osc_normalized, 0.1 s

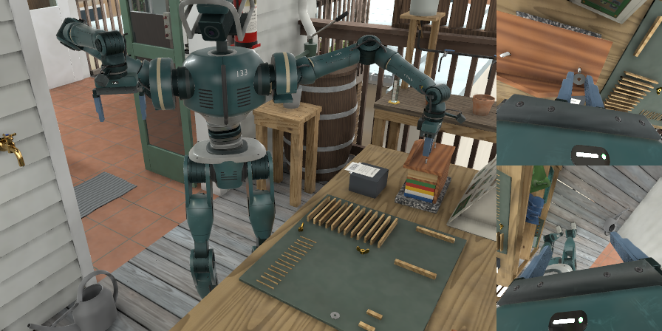R 351 -300 444, 0 0 -100, 0 -100 0, 110. L 226 698 207, 0 0 -100, 81 -59 0, 22. Base. Camera 1578 -11 920, -88 5 -47, 7 100 -3

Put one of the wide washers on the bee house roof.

[0.000, 0.000, 0.000, 0.000, 0.000, 0.000, -1.00, 0.001, 0.003, -0.016, 0.000, 0.000, 0.000, 0.66, 0.000, 0.000, 0.000]
